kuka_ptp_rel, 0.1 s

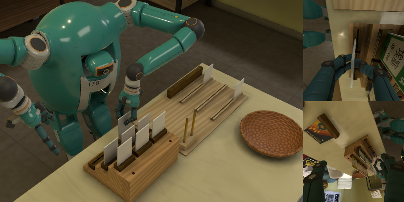R joints 72 119 -56 111 136 -70 -144, 379 -391 1095, 22 42 -88, -89 45 -1, 126, tips 0 -75 146, 12 74 147, -12 74 147. L joints 103 39 -91 120 -94 61 108, 322 -26 889, -2 -19 -98, 100 9 -4, 0, tips 0 8 145, 12 -7 146, -12 -7 146. Torso joints 468. Base. Camera 1231 -852 2025, -52 56 -64, 70 71 5

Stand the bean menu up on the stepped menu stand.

L: PTP_REL {A1 0.39, A2 -3.89, A3 0.80, A4 -3.94, A5 0.76, A6 0.54, A7 -0.12}
L: GRIP(0.4)
